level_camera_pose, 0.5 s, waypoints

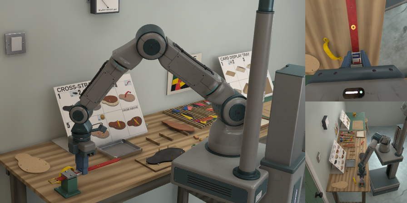R -228 766 1471, 0 100 0, 66 0 -75, 27. Base. Camera 837, 1 32 95, 100 -4 0
R443692618500600500566500425027 B500500500

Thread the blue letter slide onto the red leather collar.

R443692618499600500566501425039
